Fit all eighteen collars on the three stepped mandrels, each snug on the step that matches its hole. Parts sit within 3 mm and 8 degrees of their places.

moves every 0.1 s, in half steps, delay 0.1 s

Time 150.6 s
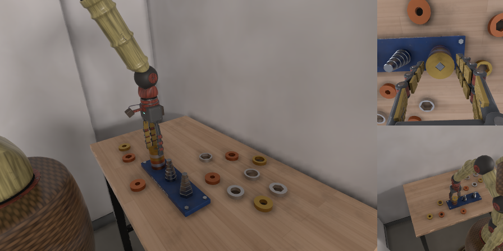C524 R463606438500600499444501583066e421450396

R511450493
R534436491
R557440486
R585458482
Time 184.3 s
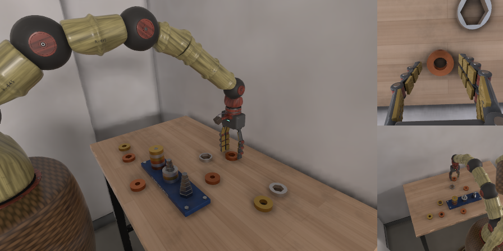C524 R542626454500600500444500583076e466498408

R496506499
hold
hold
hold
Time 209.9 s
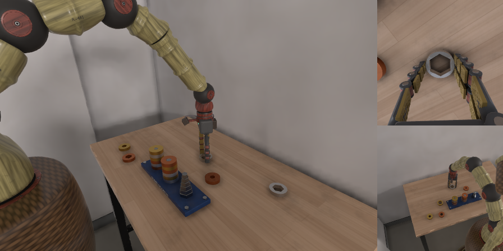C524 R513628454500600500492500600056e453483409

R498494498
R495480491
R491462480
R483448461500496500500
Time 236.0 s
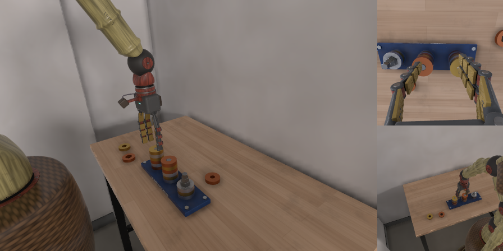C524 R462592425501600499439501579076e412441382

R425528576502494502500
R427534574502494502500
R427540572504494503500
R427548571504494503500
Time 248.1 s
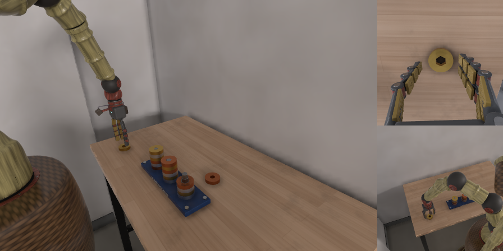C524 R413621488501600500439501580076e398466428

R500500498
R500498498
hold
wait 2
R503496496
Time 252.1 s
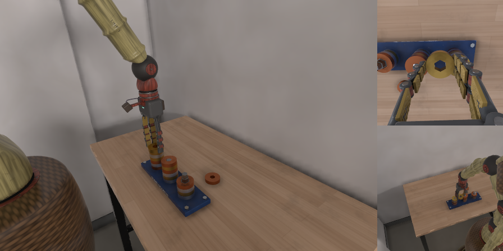C524 R467596424500600501442500582057e416444385

R568498419498502500500
R566500418
R562502422498502498500
R556504429
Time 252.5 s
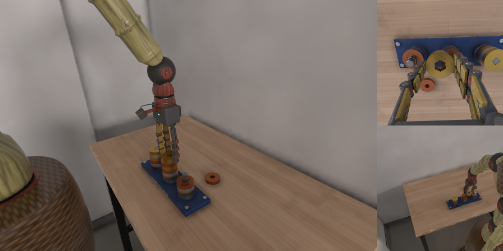C524 R482597407500600501443499582057e423444378

R547504442
R534506456
R520506473
R510504487
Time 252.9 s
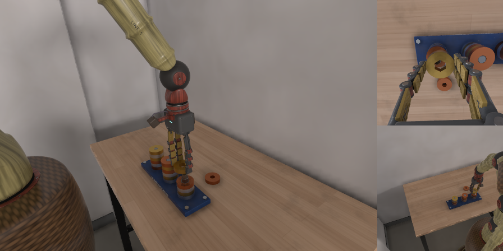C524 R491599395500600500443500582057e430446373

R503500494
hold
hold
hold
hold
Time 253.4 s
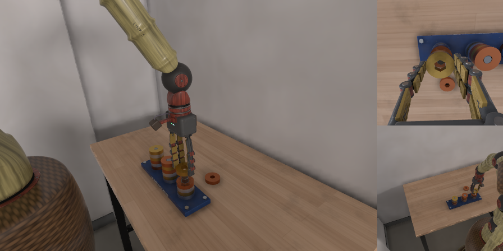C524 R492599394501600500443501582057e431447372

hold
R493496503
hold
hold
hold
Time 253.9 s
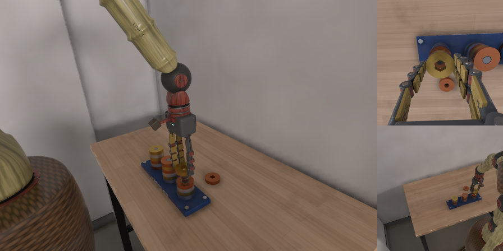C524 R492600395501600500443501582057e431447373

hold
R498506500
R496518499500502500500
R496522499
R498518500500500500500
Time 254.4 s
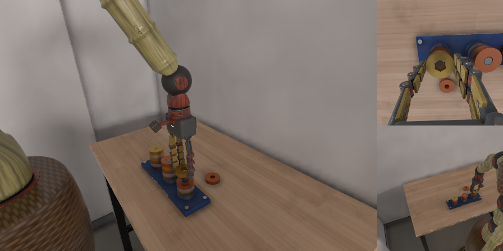C524 R492602395501600500444500583057e433449373

R498516500
R496514499
R496512499
R496510499
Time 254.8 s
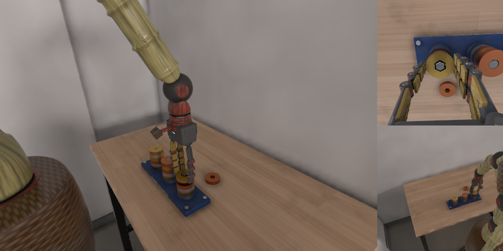C524 R492607395500600500444500583057e435451374

R498506500
R498502500
hold
hold
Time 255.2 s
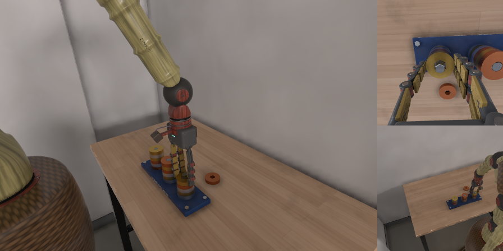C524 R492609395500600500444500583057e437453375

R496498499500500500510
hold
hold
hold
hold
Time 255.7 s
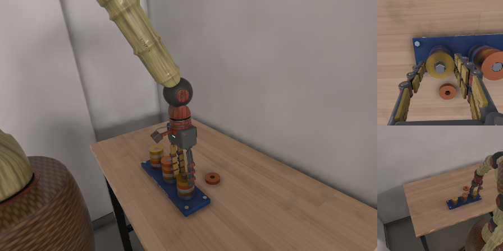C524 R492609395500600500444500583062e437453375

hold
hold
hold
R503474505500500500509
R512456512500502500500
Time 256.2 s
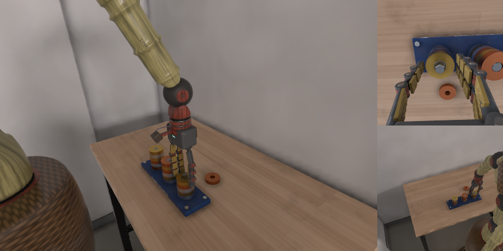C524 R492609395500600500444500583067e437453375

R534466531500512500500
R554492550500522500500
R564520560500530500500
R564538560500534500500
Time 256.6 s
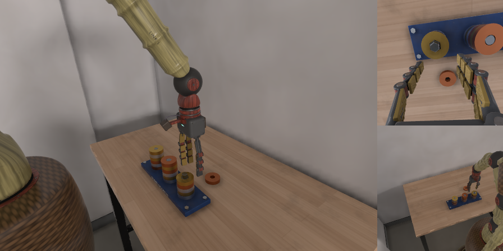C524 R501605403500600500454500589072e438453377

R555546552500534500500
R548548545502532498500
R538544534503526496500
R525538524502518498500
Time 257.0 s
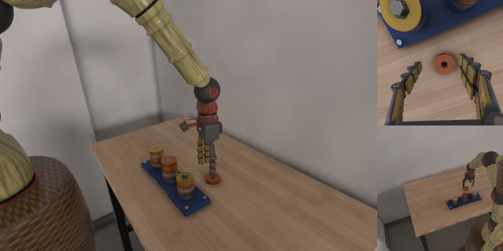C524 R513616414499600499477500597076e450465385

R512526514502510498500
R505514507
R500504502
R498498500500500498500
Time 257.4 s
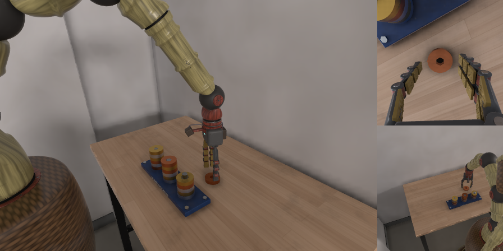C524 R516621417499600500483500599076e454471388

hold
hold
R498514500
R498530500500500500464
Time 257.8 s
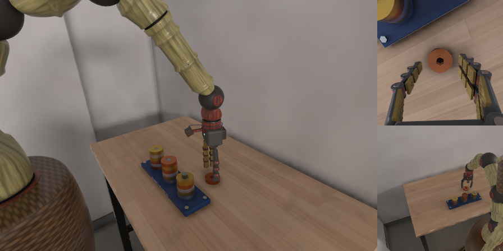C524 R517621417500600500483500599076e454472388

R498530500
R498518500
R498506500
hold
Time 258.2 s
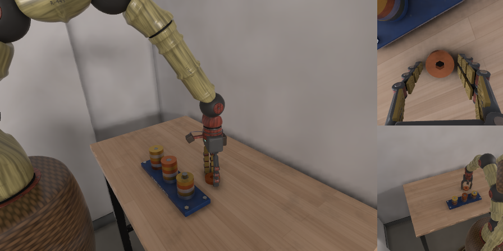C524 R517628417500600500483500599070e457476390

hold
hold
hold
R496476499
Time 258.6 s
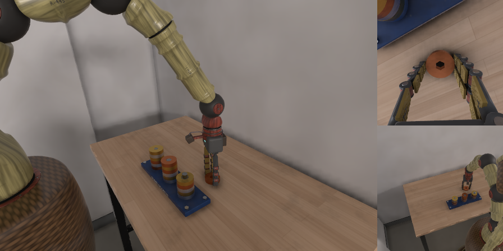C524 R517628417500600500483500599057e457476390

R494452497
R489428492500496500500
R478418483500492500500
R467414473500482500500
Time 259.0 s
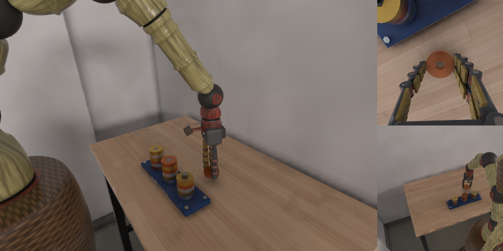C524 R515618416500600500481500598057e453470388

R457418464500474500500
R448430454500470500500
R441442447498468502500
R439460447498468502500
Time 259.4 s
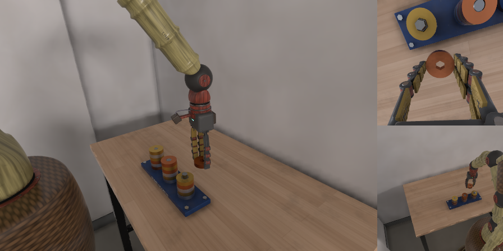C524 R507603409501600501465499594057e442456380

R441474449500472502500
R448488454500480502500
R459498464498486500500
R473504480498492500500
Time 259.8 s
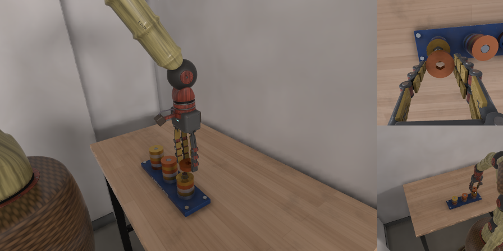C524 R494598397500600501446500584057e432448373

R487504492
R494502497
R496498497
hold
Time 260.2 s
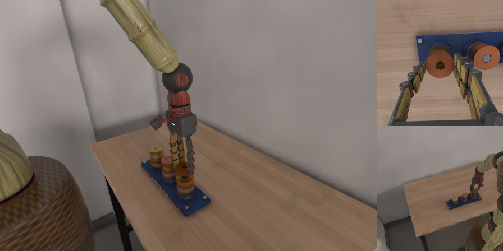C524 R492600395500600500444500583057e431448373

hold
hold
hold
R498504500
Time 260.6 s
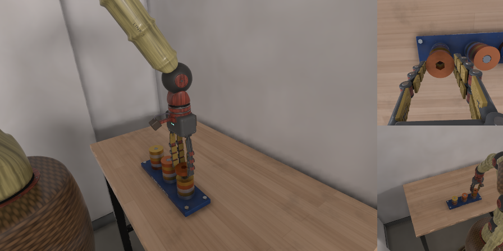C524 R492599395500600500444500583057e431447372

R498512500
R496516499
R498512500
R498510500
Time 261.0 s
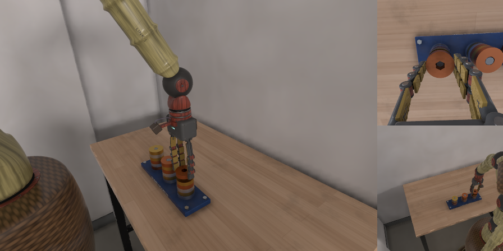C524 R492603395500600500444500583057e433449373

R496508499
R496506499
R498502500
Re516502504
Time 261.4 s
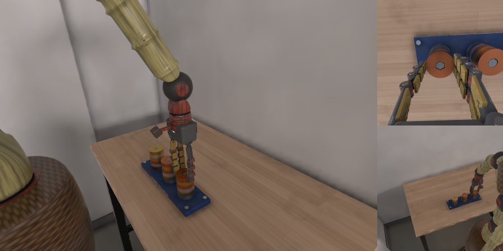C524 R492606395500600500444500583057e435451374

R498496500
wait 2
R496498499500500500510
R496498499500500500509
hold
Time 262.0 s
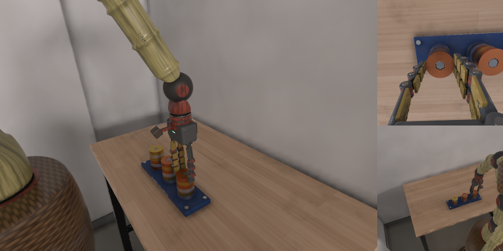C524 R492606395500600500444500583057e435451374

hold
hold
hold
hold
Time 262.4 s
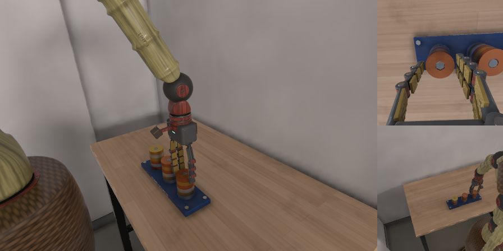C524 R492606395500600500444500583066e435451374

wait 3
R498476500500500500524
R498452500
R498430500
R496420499
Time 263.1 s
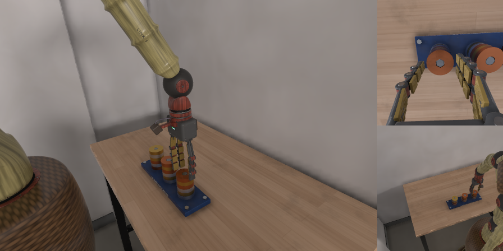C524 R492601395500600500444500583066e433448373

R498412500
R496416499
R498428500
R498444500
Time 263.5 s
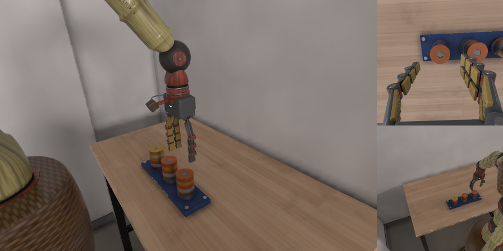C524 R492584395501600500444500583088e422440369

R500462500
R498478500
hold
hold
